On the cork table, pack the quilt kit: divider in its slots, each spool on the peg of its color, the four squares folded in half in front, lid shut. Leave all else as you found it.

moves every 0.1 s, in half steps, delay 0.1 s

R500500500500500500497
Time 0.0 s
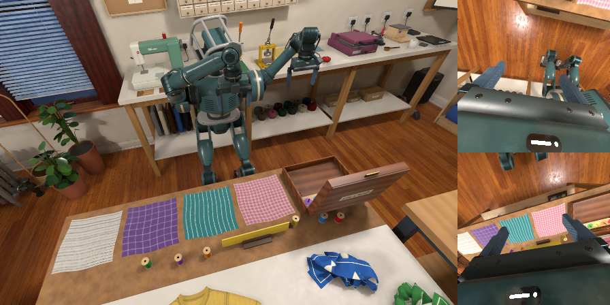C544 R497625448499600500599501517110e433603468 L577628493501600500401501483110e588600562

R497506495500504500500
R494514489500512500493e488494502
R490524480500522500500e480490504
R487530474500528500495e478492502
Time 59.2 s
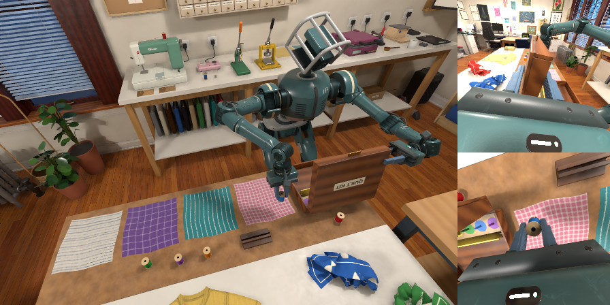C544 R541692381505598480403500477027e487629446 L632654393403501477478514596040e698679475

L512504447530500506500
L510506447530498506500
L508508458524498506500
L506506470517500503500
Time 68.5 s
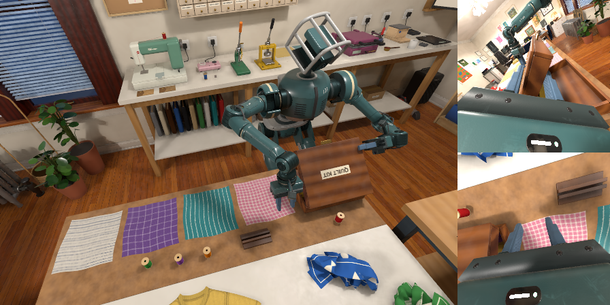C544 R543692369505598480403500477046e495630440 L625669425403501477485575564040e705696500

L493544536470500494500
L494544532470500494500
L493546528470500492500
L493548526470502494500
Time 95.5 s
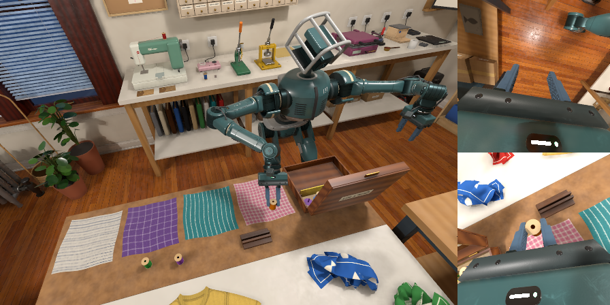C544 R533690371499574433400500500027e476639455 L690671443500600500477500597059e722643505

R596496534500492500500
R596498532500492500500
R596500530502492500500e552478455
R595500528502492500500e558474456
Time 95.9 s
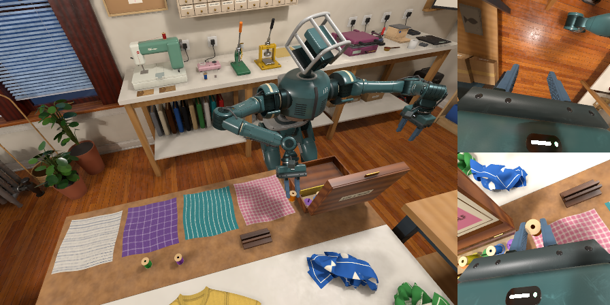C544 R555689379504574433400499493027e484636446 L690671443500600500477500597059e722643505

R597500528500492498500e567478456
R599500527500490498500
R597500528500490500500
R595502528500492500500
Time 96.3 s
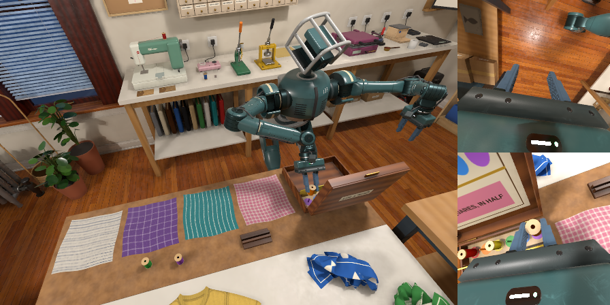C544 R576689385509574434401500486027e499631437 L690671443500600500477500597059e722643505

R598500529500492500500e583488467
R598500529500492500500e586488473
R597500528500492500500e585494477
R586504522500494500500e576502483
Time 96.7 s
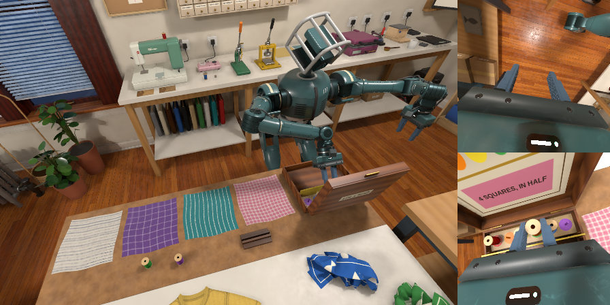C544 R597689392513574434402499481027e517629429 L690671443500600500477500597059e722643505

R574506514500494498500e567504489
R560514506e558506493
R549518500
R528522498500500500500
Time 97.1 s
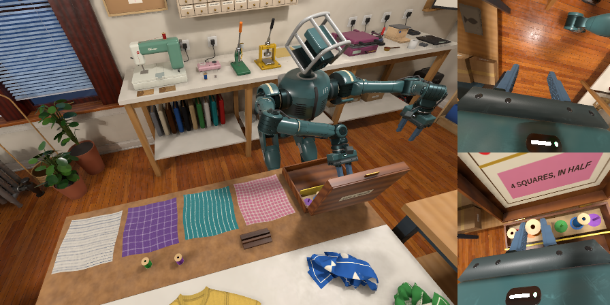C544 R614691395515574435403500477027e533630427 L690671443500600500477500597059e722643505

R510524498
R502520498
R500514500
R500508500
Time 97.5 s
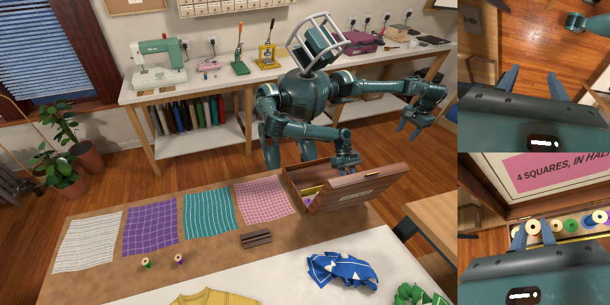C544 R618696395515574435403500477027e537633426 L690671443500600500477500597059e722643505

hold
hold
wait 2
R500504500
R500506500
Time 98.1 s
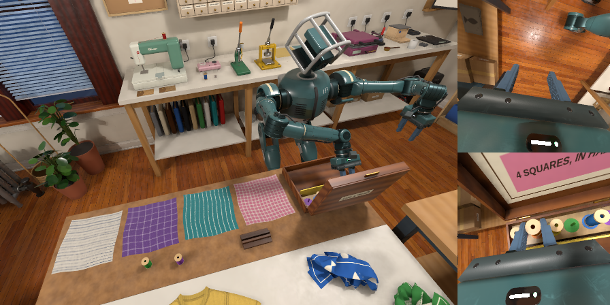C544 R618697395515574435403500477027e537633426 L690671443500600500477500597059e722643505

R502508500
R502510500
R500512500
R500512500
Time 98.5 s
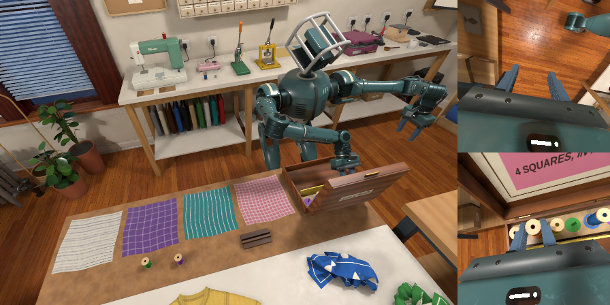C544 R618699395515574435403500477027e538635425 L690671443500600500477500597059e722643505

R500512500
R500512500
R500514500
R500516500
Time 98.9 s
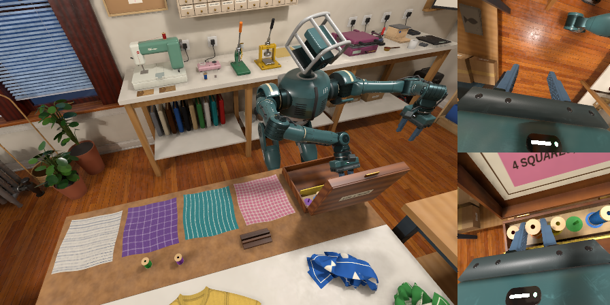C544 R618701395515574435403500477027e538636425 L690671443500600500477500597059e722643505

R500518500
R500514500
R500510500
hold
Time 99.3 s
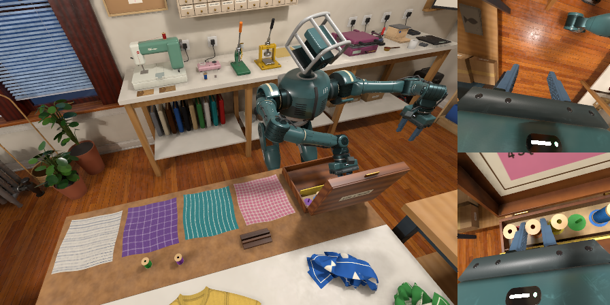C544 R618705395515574435403500477027e539638425 L690671443500600500477500597059e722643505

hold
hold
R500500500500500500514
R500500500500500500507
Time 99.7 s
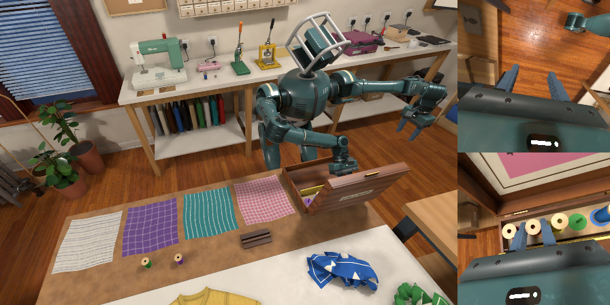C544 R618705395515574435403500477027e539639425 L690671443500600500477500597059e722643505

hold
hold
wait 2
R498490502
R497480507
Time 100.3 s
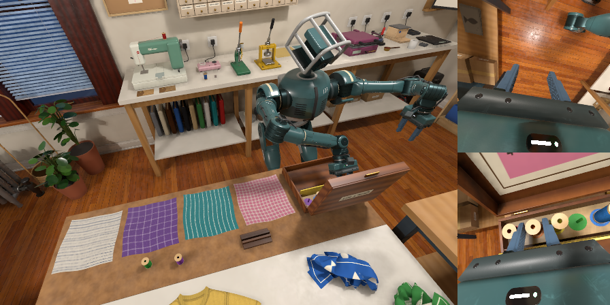C544 R618705395515574435403500477034e539639425 L690671443500600500477500597059e722643505

R496468513
R491460516e491472506
R471460508500504500500e473468507
R447468498500508500503
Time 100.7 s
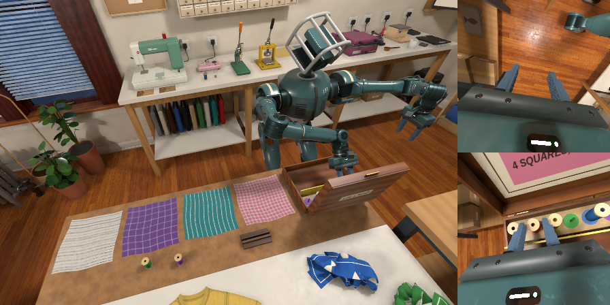C544 R616698398515574435403500477034e537634425 L690671443500600500477500597059e722643505

R424478487500510500500
R410488479502510500503
R406494478502512500500e420494518
R408494478500512502500e427490523
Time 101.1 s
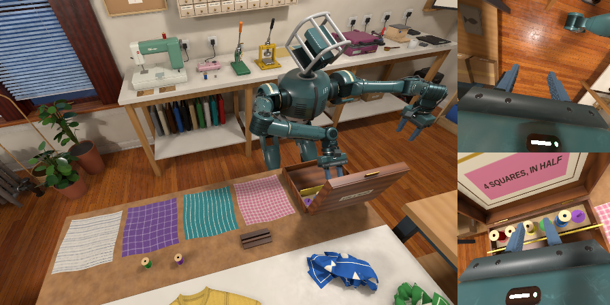C544 R599694394511575434401501484039e523631428 L690671443500600500477500597059e722643505

R406492478500512502500
R404492478500512500504
R406494478500512500500
R405494476502514500500e430504538
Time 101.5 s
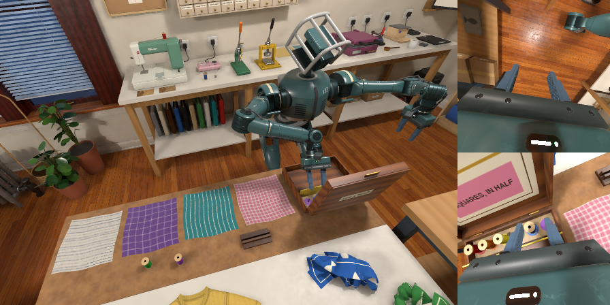C544 R578692389505575434400500493043e505631433 L690671443500600500477500597059e722643505

R403492474500514502500
R405494476500512502503
R407498474500512500500
R407498472500512500500e447514543
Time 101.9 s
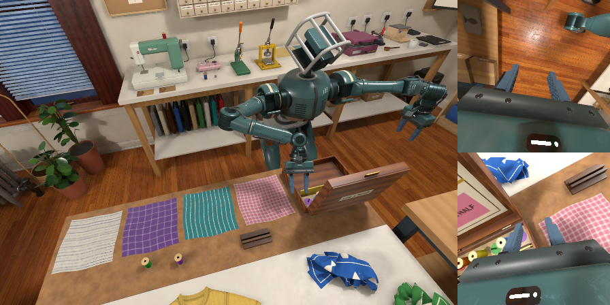C544 R557691384498575434400500503046e490633442 L690671443500600500477500597059e722643505

R408500469500512500500e455512542
R412502469500512500500e464514536
R414504468502512502500
R416504468502510500500
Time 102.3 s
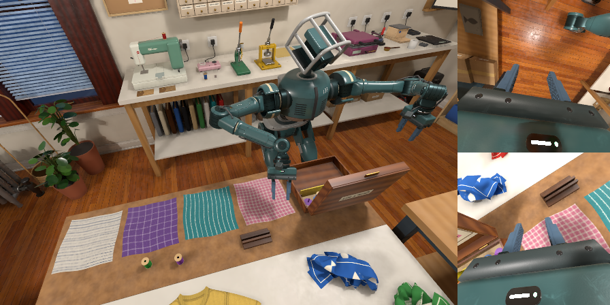C544 R537691377492575435401500512046e479637451 L690671443500600500477500597059e722643505

R415506464500510500500
R415506462500512500500
R413506464500512500500
R413508464500512500500e491502514
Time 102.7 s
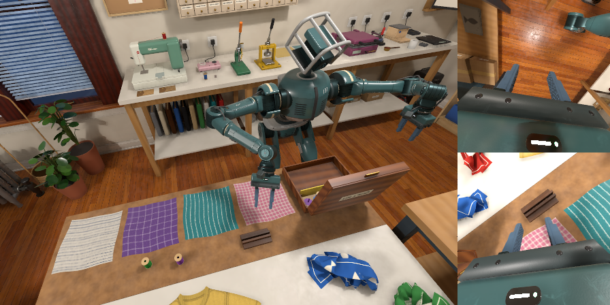C544 R519692369487576436402500520046e474641457 L690671443500600500477500597059e722643505

R413508464500512500500
R415504464500510502500
R416508466500510502500
R415508464500512500500
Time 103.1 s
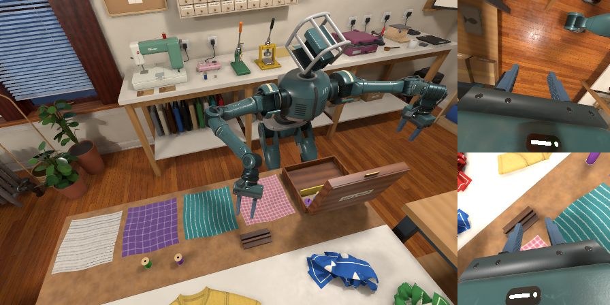C544 R500694360482576438404500528046e473642459 L690671443500600500477500597059e722643505

R415506464500512500500
R417506463500510500500
R417506463500510500500
R418506467500512500500e515496481
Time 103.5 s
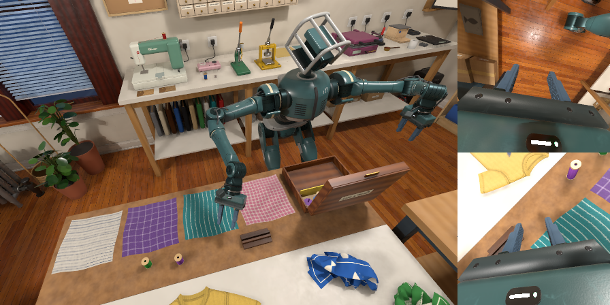C544 R481695352477577440407500536046e474643457 L690671443500600500477500597059e722643505

R436504474498510500500
R455502480498506500500
R478502490
hold
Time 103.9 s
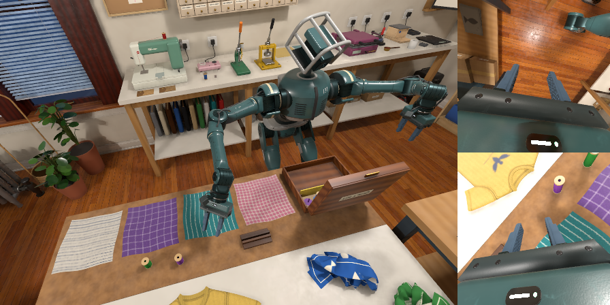C544 R468696347473576441409500542046e477643453 L690671443500600500477500597059e722643505

hold
hold
B500497500
B500493500
B500488500
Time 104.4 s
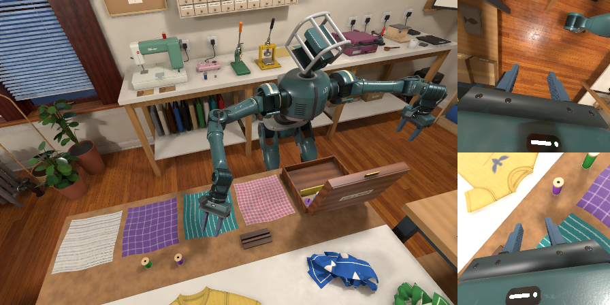C544 R468696346473576441409500541046e476643453 L690671443500600500477500597059e722643505

B500484500
B500479500
B500475500
B500472500
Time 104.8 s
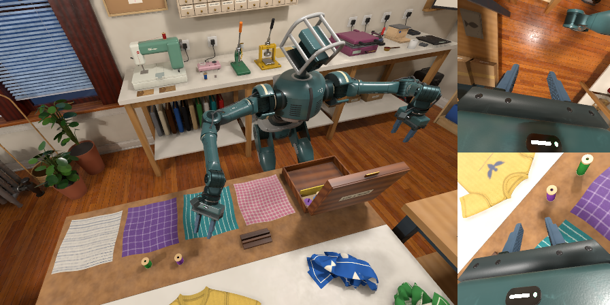C544 R460696345473576441409500542046e470643451 L682671441500600500477500597059e715643503

B500469500
B500466500
B500465499
B500464499
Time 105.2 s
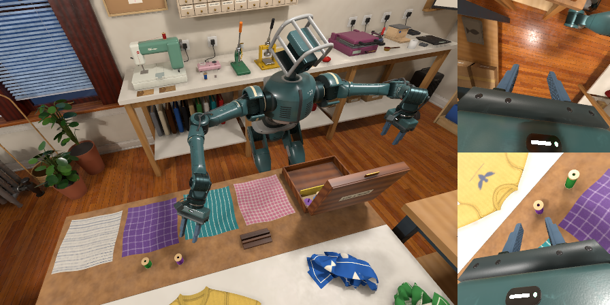C544 R446696341473576441409500542046e456643448 L668671438500600500477500597059e702643500

B500464500
B500464500
B500464500
B500466500
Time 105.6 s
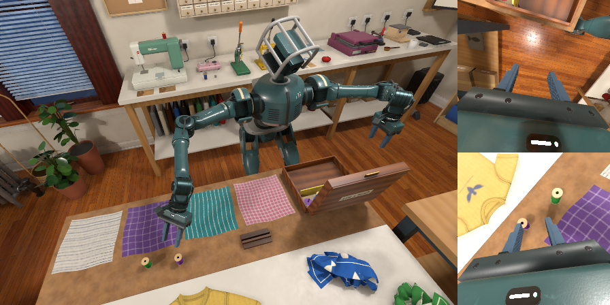C544 R430696338473576441409500542046e441643445 L652671434500600500477500597059e687643496

B499469500
B499472500
B500475500
B500478500
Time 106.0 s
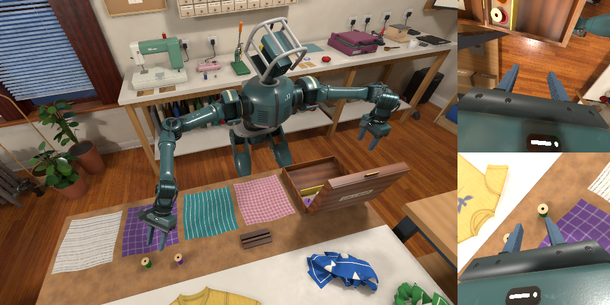C544 R417696335473576441409500542046e427643442 L639671432500600500477500597059e673643493

B500482500
B500487500
B500492500
hold
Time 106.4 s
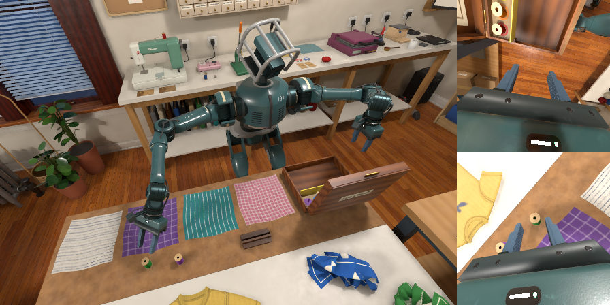C544 R410696333473576441409500542046e419643440 L632671430500600500477500597059e665643491

hold
hold
hold
hold
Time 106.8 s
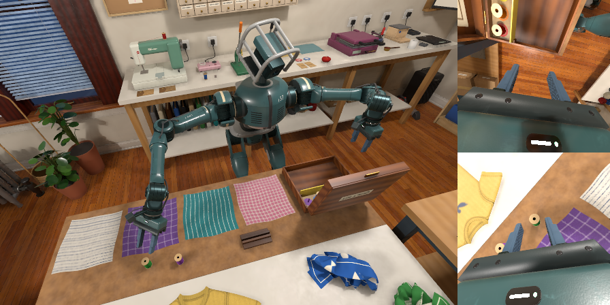C544 R410696333473576441409500542046e418643440 L632671430500600500477500597059e664643491

R499506496
R499514494
R496522491
R494528489500500500497
R495530487
